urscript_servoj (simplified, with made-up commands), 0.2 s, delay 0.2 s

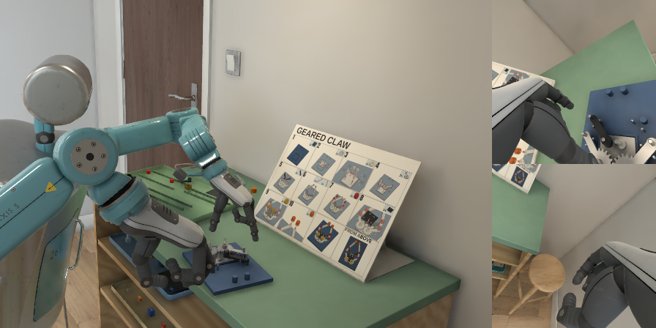R joints 139 83 -81 113 95 -90 23, 490 -392 208, 1 0 -100, 99 15 1, 8, tips 18 30 107, 18 63 108, 6 43 74. L joints 120 33 -88 115 68 -76 63, 563 59 85, 1 1 -100, -93 37 -1, 66, tips 15 10 124, 16 -98 126, 6 -44 74. Torso joints 110. Base. Camera 576 -974 574, 0 95 -30, 100 1 5
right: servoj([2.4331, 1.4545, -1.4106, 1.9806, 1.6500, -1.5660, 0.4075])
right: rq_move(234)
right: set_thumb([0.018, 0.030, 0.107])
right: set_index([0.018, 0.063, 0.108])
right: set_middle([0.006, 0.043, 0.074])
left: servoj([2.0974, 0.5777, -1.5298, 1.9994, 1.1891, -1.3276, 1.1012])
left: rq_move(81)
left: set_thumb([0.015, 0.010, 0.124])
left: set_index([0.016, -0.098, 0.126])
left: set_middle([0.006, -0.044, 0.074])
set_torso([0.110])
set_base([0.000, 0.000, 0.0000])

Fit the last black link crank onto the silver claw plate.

right: servoj([2.4309, 1.4552, -1.4125, 1.9818, 1.6487, -1.5642, 0.4076])
left: servoj([2.0789, 0.9272, -1.4690, 2.1619, 1.3259, -1.2590, 0.8805])
left: rq_move(151)
left: set_thumb([0.015, -0.008, 0.118])
left: set_index([0.016, -0.077, 0.108])
set_base([0.000, 0.000, 0.0001])
